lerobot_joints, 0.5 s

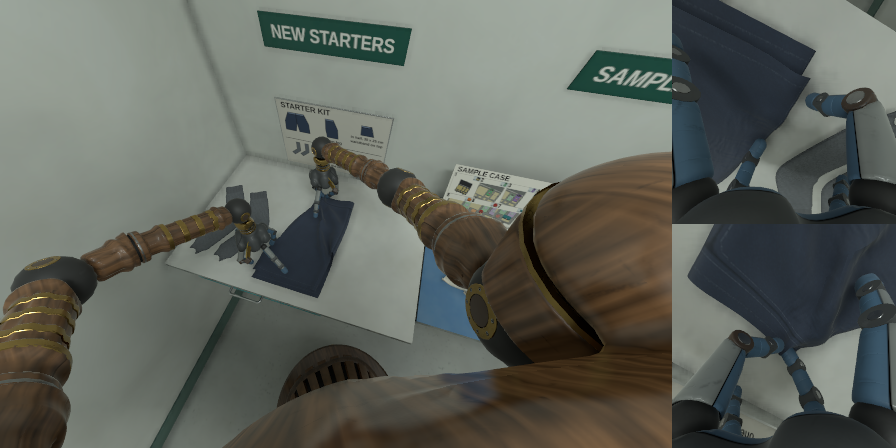R joints 22 56 -71 40 55 -75 -34, 837 -266 832, -1 0 -100, 64 77 0, 0, tips 0 -13 175, 124 0 173, 0 7 179, -124 0 173. L joints 30 66 -112 83 66 -67 2, 655 84 827, 0 -1 -100, -48 88 -1, 89, tips 0 54 179, 146 0 157, 0 -55 179, -146 0 157. Torso joints 506. Base. Head -22 56. Camera 105 -27 1738, 51 -21 -83, -38 -93 0
{"right_j1.pos": 22.0, "right_j2.pos": 56.4, "right_j3.pos": -71.2, "right_j4.pos": 39.7, "right_j5.pos": 54.8, "right_j6.pos": -75.3, "right_j7.pos": -33.9, "right_grip.pos": 0, "right_thumb_x.pos": 0.0, "right_thumb_y.pos": -13.1, "right_thumb_z.pos": 174.8, "right_index_x.pos": 123.9, "right_index_y.pos": 0.1, "right_index_z.pos": 173.3, "right_middle_x.pos": -0.1, "right_middle_y.pos": 6.6, "right_middle_z.pos": 178.7, "right_ring_x.pos": -123.7, "right_ring_y.pos": 0.0, "right_ring_z.pos": 173.2, "left_j1.pos": 29.5, "left_j2.pos": 65.6, "left_j3.pos": -111.6, "left_j4.pos": 83.4, "left_j5.pos": 66.5, "left_j6.pos": -67.1, "left_j7.pos": 1.9, "left_grip.pos": 46, "left_thumb_x.pos": 0.0, "left_thumb_y.pos": 54.4, "left_thumb_z.pos": 179.1, "left_index_x.pos": 146.2, "left_index_y.pos": 0.0, "left_index_z.pos": 157.4, "left_middle_x.pos": 0.3, "left_middle_y.pos": -54.5, "left_middle_z.pos": 178.9, "left_ring_x.pos": -146.1, "left_ring_y.pos": 0.0, "left_ring_z.pos": 157.5, "t1.pos": 506.2, "forward.pos": 0.0, "left.pos": 0.0, "turn_left.pos": 0.0, "pan.pos": -22.0, "tilt.pos": 56.1}

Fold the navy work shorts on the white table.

{"right_j1.pos": 22.0, "right_j2.pos": 56.4, "right_j3.pos": -71.2, "right_j4.pos": 39.7, "right_j5.pos": 54.8, "right_j6.pos": -75.3, "right_j7.pos": -33.9, "right_grip.pos": 21, "right_thumb_x.pos": 0.0, "right_thumb_y.pos": -30.0, "right_thumb_z.pos": 178.7, "right_index_x.pos": 146.0, "right_index_y.pos": 0.0, "right_index_z.pos": 156.9, "right_middle_x.pos": -0.1, "right_middle_y.pos": 29.7, "right_middle_z.pos": 178.6, "right_ring_x.pos": -146.2, "right_ring_y.pos": 0.0, "right_ring_z.pos": 157.1, "left_j1.pos": 29.5, "left_j2.pos": 65.6, "left_j3.pos": -111.6, "left_j4.pos": 83.4, "left_j5.pos": 66.5, "left_j6.pos": -67.1, "left_j7.pos": 1.9, "left_grip.pos": 46, "left_thumb_x.pos": 0.0, "left_thumb_y.pos": 54.5, "left_thumb_z.pos": 179.1, "left_index_x.pos": 146.2, "left_index_y.pos": 0.0, "left_index_z.pos": 157.6, "left_middle_x.pos": 0.1, "left_middle_y.pos": -54.7, "left_middle_z.pos": 178.8, "left_ring_x.pos": -146.2, "left_ring_y.pos": 0.0, "left_ring_z.pos": 157.6, "t1.pos": 506.2, "forward.pos": 0.0, "left.pos": 0.0, "turn_left.pos": 0.0, "pan.pos": -22.0, "tilt.pos": 56.1}
